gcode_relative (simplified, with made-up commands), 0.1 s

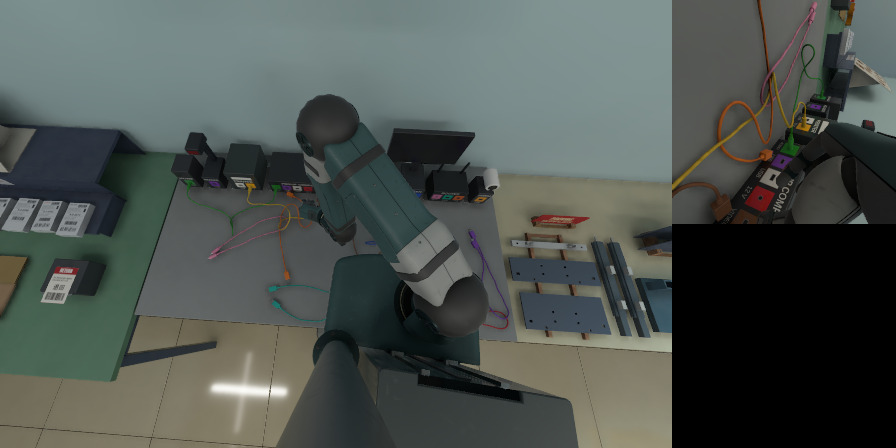R 382 316 82, 79 3 -62, -10 99 -7, 16, tips 15 26 124, 16 70 126, 6 43 74. Base. Head 9 69. Camera -4 182 903, 36 5 -93, 15 -99 0

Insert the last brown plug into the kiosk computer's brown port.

G91 G1 X5.6 Y-0.5 Z-5.6 A2.5 B0.4 C-1.7 S16.4
